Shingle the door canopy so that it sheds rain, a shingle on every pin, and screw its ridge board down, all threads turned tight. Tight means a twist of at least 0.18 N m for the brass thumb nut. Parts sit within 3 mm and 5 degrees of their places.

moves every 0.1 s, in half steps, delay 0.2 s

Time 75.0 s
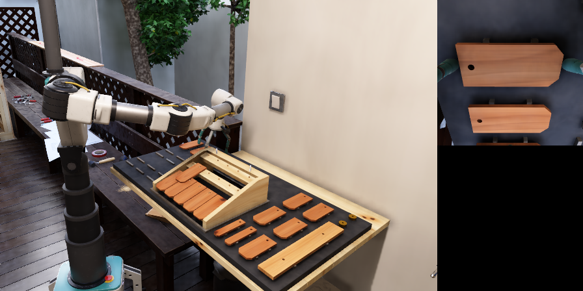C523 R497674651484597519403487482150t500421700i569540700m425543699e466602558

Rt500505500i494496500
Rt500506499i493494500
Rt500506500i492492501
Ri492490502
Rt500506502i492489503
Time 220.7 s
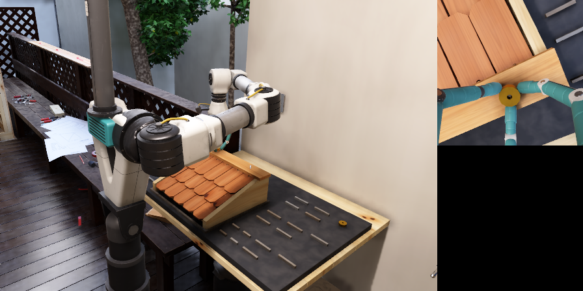C523 R505645597500600499536501593023t500482699i516508700m485509700e537573514

R497498499500656500500m513490494
R497498499500656500500
R497498499500656500500i485495495m513489494
R497498499500656500500
R497498499500656500500
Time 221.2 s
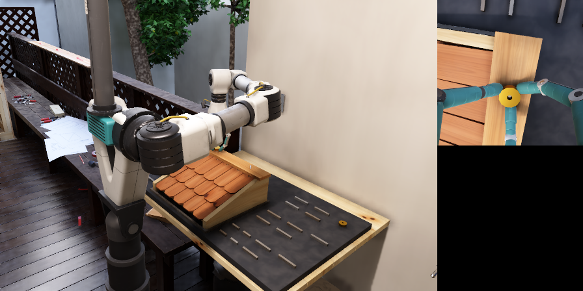C523 R505645597500600500598500521021t500483699i515507699m485509699e537572513

R497498499500656500500e499488498
R497498499500656500500
R497498499500656500500
R496498501500658500500
R496498501500658500500
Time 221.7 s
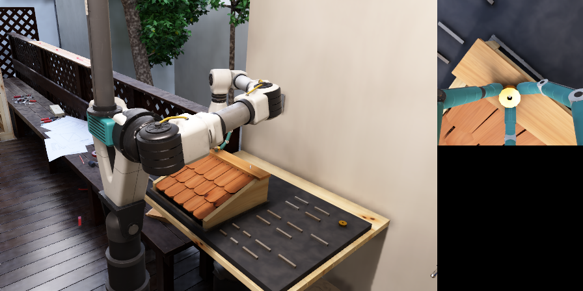C523 R505645597499600500570500429021t500483699i515508699m485509699e537570513

R496498501500658500500t500510497m513488494
R496498501499656498500
R496498501499656498500
R496498501499656498500t500512496i483493494m516487493
R496498501500656500500t500513496i480492493m518485492
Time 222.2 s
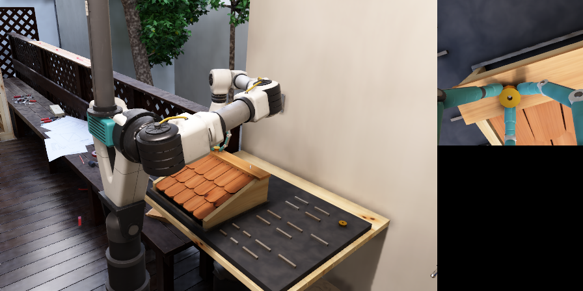C523 R505645596500600500476500403021t500483699i514508699m485509699e537568513

R497498502500656500500t500515495i478491492m520484491e496482498
R497498502500656500500
R497498502500656500500
R497498502500656500500
R497498502500658500500
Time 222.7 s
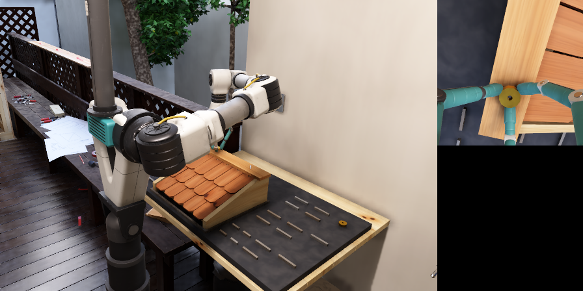C523 R505646596500600500405500469021t500483699i514508699m485509699e536565513

R497498502500658500500
R498498504499658498500
R499498503499650498500
R499498503500612500500
hold
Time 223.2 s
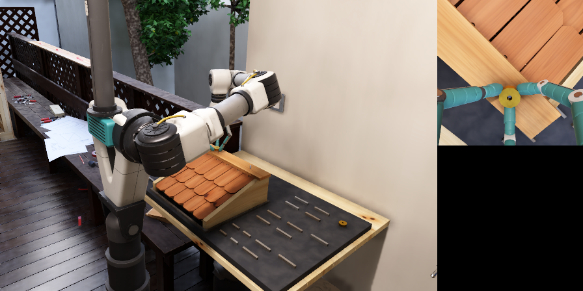C523 R504646596500600500424500565021t500483699i514508699m485508699e535561513

R499496503502530499500
hold
hold
hold
hold
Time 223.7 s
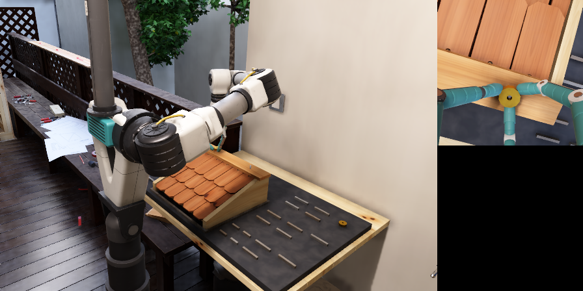C523 R504646596500600500455500589021t500483699i514508699m485508699e534560513

R499498503500494500500t500511496i484494494m515488493
R501498502500484500500t500504499i495498498m505496498
R500498500500446500500t500499500i501500500m499500500
R500498500500404500500t500499500i501501500m499501500
R500498500500370500500t500499500i501501500m498501500
R498498501500352500500t500499500i502501500m498502500
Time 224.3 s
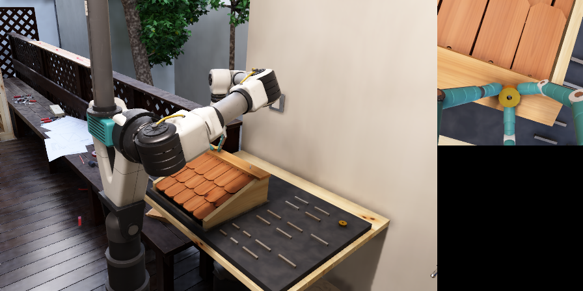C523 R504646596500600500449500586023t500482699i515509699m484508699e534560513

R497498499500346500500t500497500i503501500m497502500
R497498499502344499500t500498500
R497498499502344499500
R497498499502344499500t500499500i502501500m499501500
R496498501499344498500
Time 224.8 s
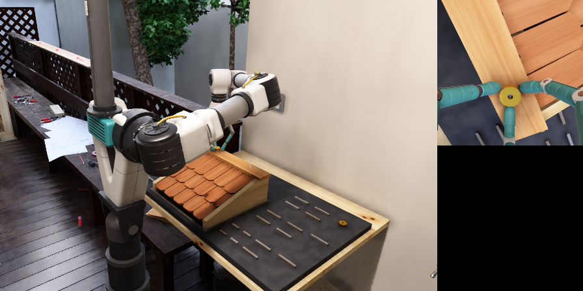C523 R505645597500600500401500512031t500478699i518511700m480510699e535563513

R496498501499342498500m500501500
R497498499499342498500t500499500
R497498499500342500500
R497498499500344500500
R497500499500344500500
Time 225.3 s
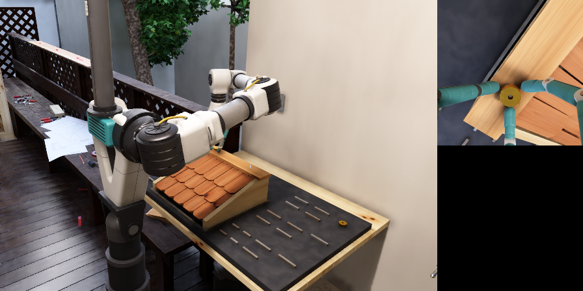C523 R505645597500600500446500416034t500477699i520512700m480512700e536567513

R498498501500344500500
R497498499500342500500e499506503
R497498499500342500500
R496498501500342500500
R496498501500342500500
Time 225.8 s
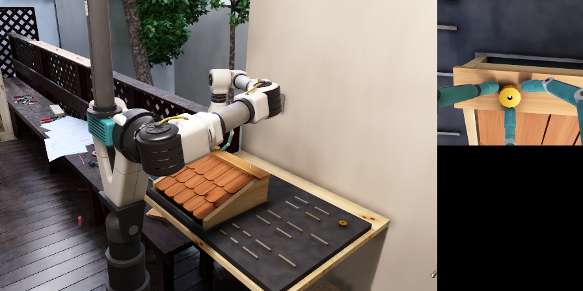C523 R505645597500600500534500406034t500477699i520512700m480512700e537569513

R496498501500344500500
R497498499500344500500
R497498499500344500500
R497498499500342500500
R498498501500342500500
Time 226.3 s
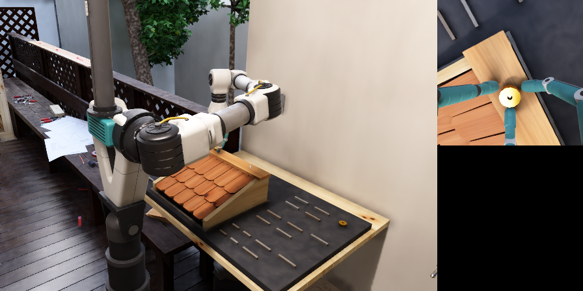C523 R505645597500600500598500480034t500477699i520512700m480512700e537570513

R498500501500342500500
R497500499500342500500
R496500501500342500500
R496498501500350500500
R496498501500388500500
